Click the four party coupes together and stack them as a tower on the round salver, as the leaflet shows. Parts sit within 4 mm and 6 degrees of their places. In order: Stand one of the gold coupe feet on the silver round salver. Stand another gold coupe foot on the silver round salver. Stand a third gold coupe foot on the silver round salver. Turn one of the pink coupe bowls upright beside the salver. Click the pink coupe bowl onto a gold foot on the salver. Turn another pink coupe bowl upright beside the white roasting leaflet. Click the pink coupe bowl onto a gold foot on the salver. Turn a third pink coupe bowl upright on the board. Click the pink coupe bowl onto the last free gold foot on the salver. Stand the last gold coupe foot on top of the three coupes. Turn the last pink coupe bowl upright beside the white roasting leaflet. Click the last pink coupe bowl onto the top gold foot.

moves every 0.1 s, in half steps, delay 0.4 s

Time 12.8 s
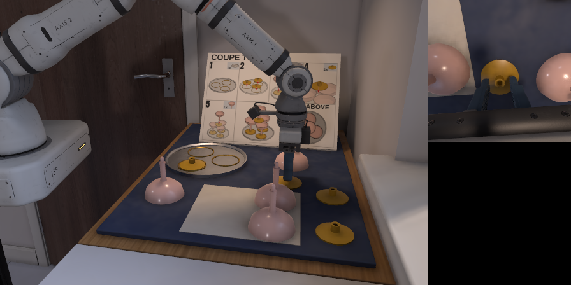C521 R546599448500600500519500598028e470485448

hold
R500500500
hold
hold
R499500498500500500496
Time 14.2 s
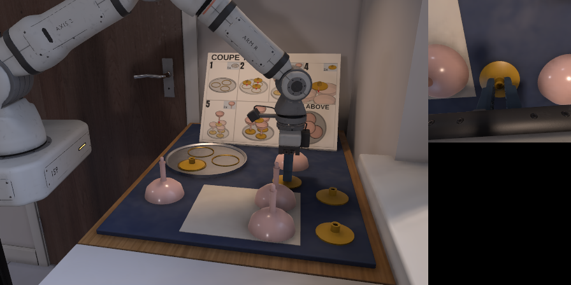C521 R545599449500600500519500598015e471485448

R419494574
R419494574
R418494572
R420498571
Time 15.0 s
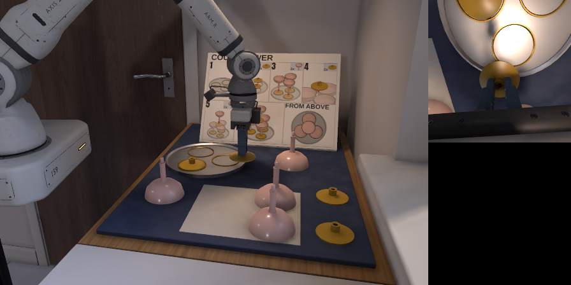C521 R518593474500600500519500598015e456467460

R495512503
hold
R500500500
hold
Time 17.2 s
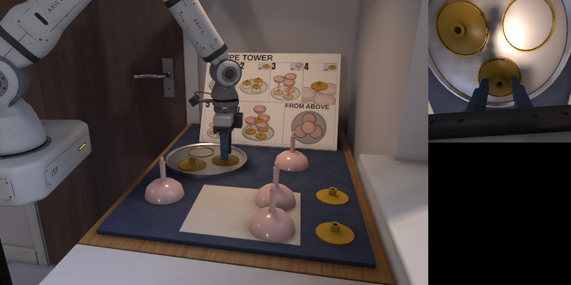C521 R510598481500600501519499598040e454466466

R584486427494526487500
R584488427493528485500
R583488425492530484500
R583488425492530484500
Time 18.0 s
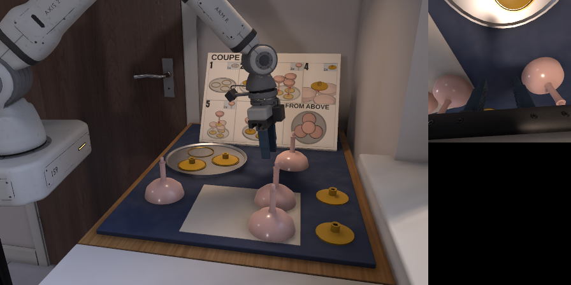C521 R538588456514599492547500588040e458468455

R571506437493516493500
R557516449494512494500
R536522467
R520520483
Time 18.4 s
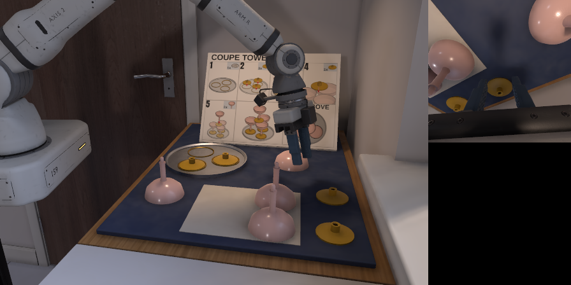C521 R555586441521596483563500577040e465476450

hold
R503504498
R500500500
hold
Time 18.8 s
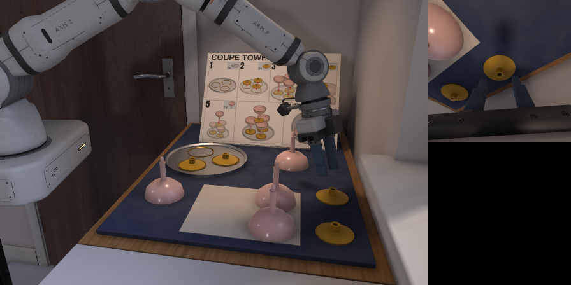C521 R565589432522595478569501573040e471486446

hold
R502510499
R504524495502500499500
R506536491
R508538490500500500488
R507532493500500500500
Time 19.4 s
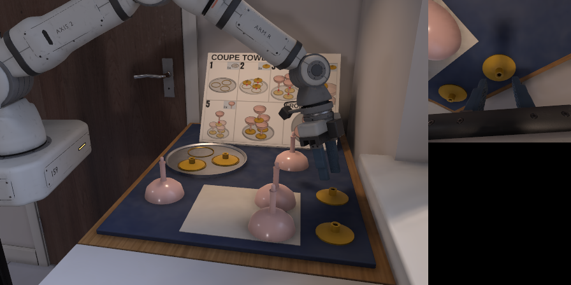C521 R566591431522595478568501573040e472488446

R507526496
hold
hold
R500498500
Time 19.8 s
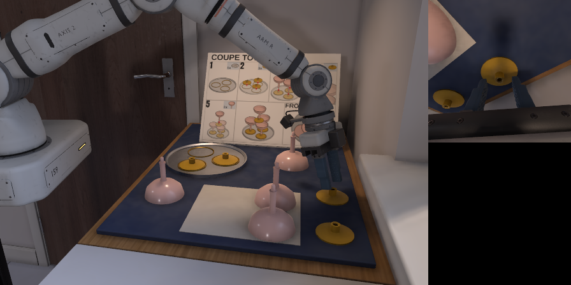C521 R567597430523595479568500573040e474492445

R500500500500500500484
hold
hold
hold
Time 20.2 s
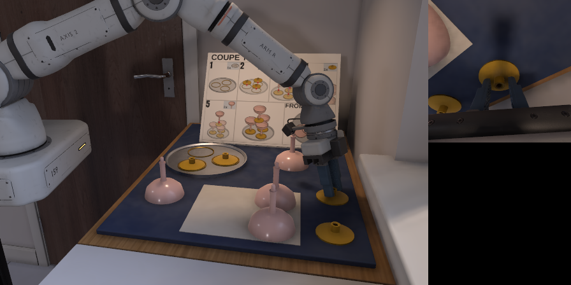C521 R568600429523595479568500573028e475495444

hold
R500498500500500500495
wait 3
R495480503
R488460508
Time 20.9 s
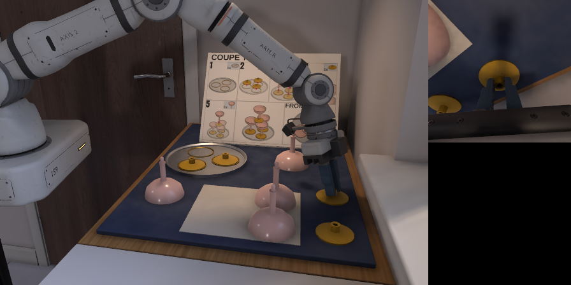C521 R568600429523595479569500573016e476495444

R470444524
R452446540500504500500
R437458557500506500500
R426474567500508500500
R420488571501508502500
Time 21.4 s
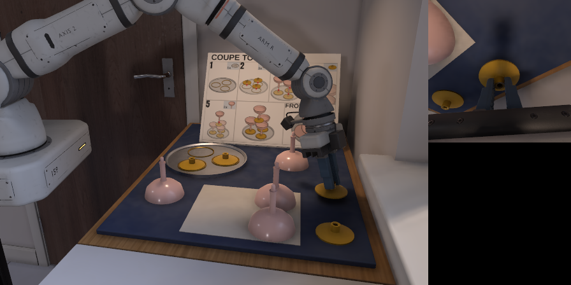C521 R567595430523595479568500573016e474492444

R418494572501508502500
R417498570499508503500
R418500572498510501500
R420500571500512500500
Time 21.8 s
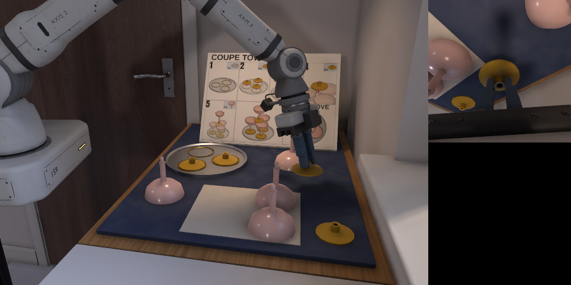C521 R553588442523595478571499570016e466478450

R420498571501512502500
R420498571501510502500
R418498572500510500500
R418500572500510500500
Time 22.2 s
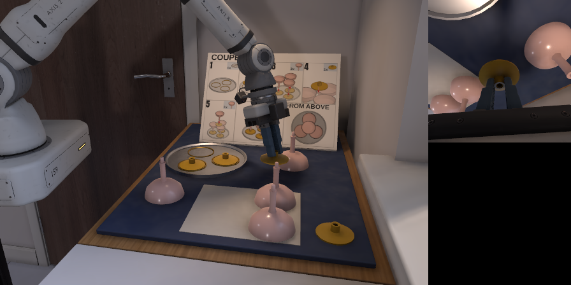C521 R537587457521595476576500565016e458469458

R420500571501510502500
R420500571501510502500
R420502571501508502500
R420508571500508500500
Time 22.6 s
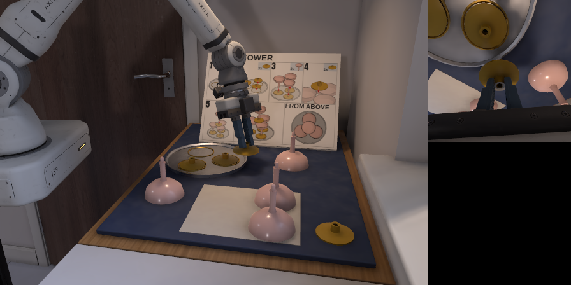C521 R520587472519595475581499559016e450463466

R423516569500508500500
R437528557
R455536541501502502500
R475538521
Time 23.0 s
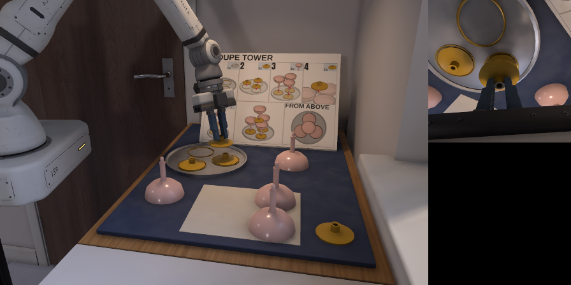C521 R504587486517595474584500554016e443459475

R488534510
R495520503
hold
hold
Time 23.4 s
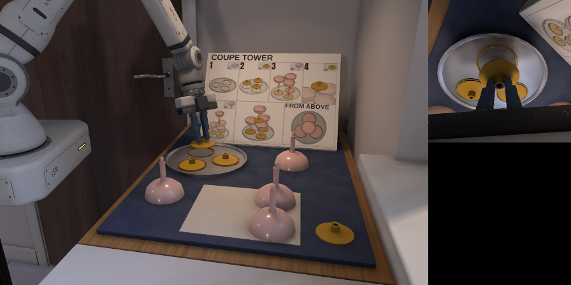C521 R492593497516595474586500551016e439459483

hold
hold
R502504499
R502508499
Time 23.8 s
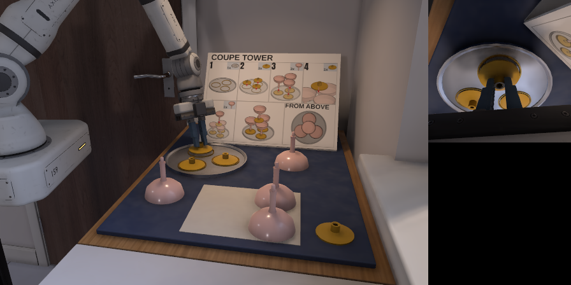C521 R491597497516595474586500551016e441462485

R502508499
R500508500499500498500
hold
R498504501500500500511
hold
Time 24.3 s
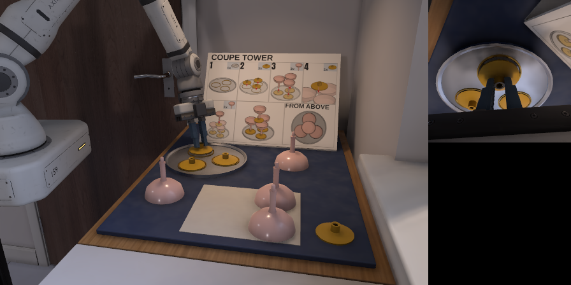C521 R491598497516595474586500551016e441462485

hold
hold
hold
hold
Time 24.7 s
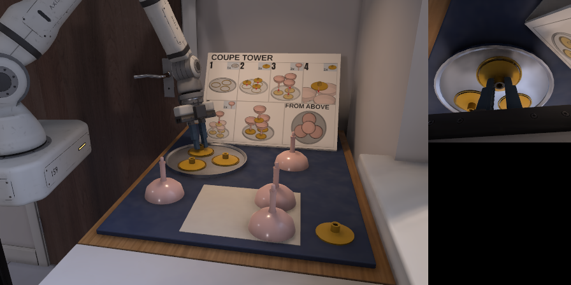C521 R491599497516595474586500551016e442463486

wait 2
R506482498498498497513
R514464496492496495500
R538454489484492489500
R567454483476488485500
R595462477471484481500
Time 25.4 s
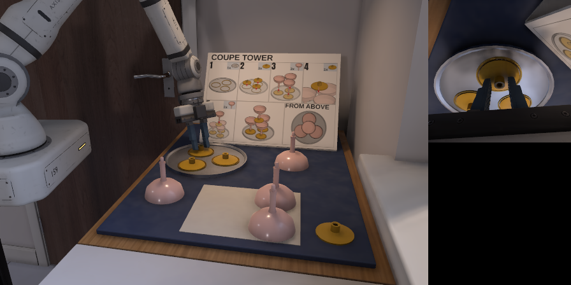C521 R491599497516595474586500551027e442463486

R607470471468484476500
R612476471465482472500
R615478471464480471500
R615478471466480470500
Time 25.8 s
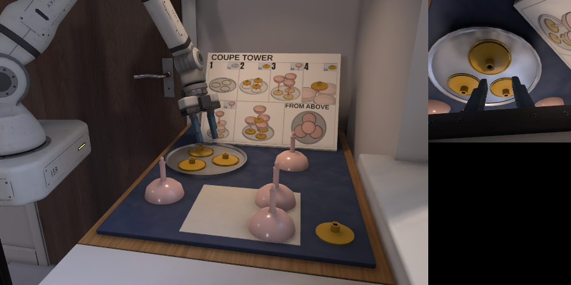C521 R499591495524591465583499556040e440461485

R612480471469480470500
R602486470474482471500
R589494469480486477500
R565504472485490484500
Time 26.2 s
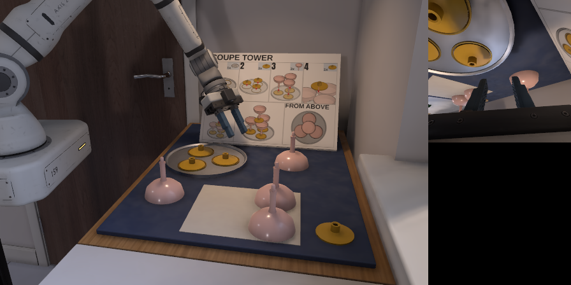C521 R521585490544575450575500566040e447468488

R542510477491494489500
R520508490
R507502496
hold
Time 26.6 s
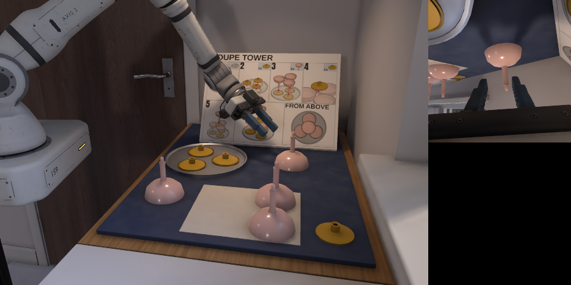C521 R542583484562555445567499574040e455477487

hold
R507508493
R516516485
R525524477498500501500
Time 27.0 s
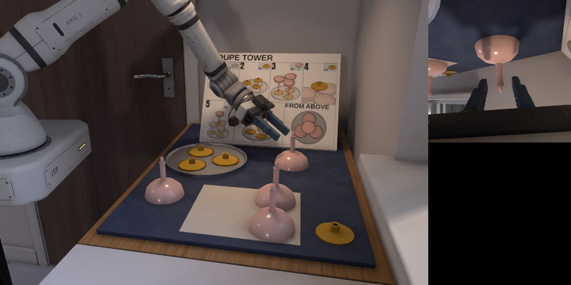C521 R548584481566550444565499576040e458481487

R529524474497500499488
R525520479
R518514484
R509508492
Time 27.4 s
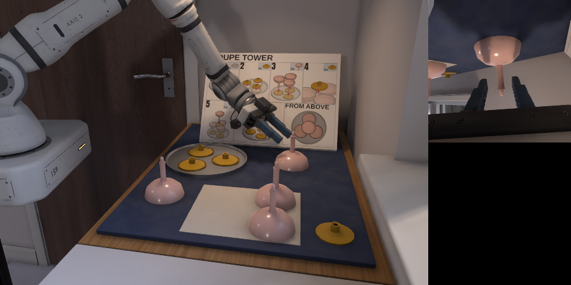C521 R550586479566550444565500576040e459482486

R503502498
hold
R500498500500500500481
hold
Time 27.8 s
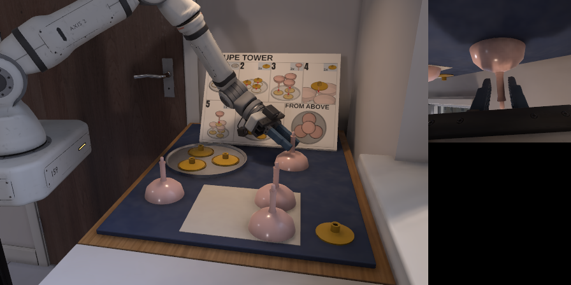C521 R555590475566549443565500576028e463487484

hold
hold
hold
R500500500500500500497
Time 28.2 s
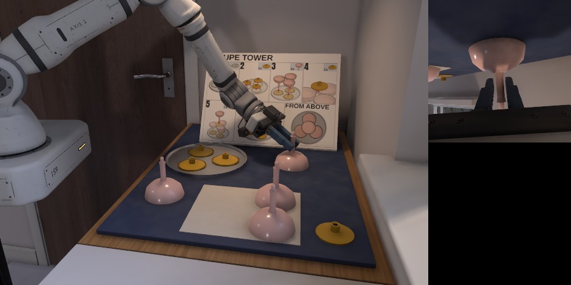C521 R555590475566549443565500576014e464487484

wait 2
R497484499508502509500
R496468500517506520500
R492458503526510529500
R489464505532514534500
R487474509538514537500
R485484510541514538500
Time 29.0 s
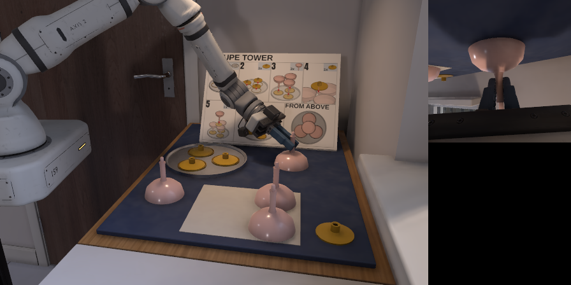C521 R555590475565552444565501576011e463486483

R485490510541514538500
R486494511540514536500
R484496513542514535500
R482498512543514534500
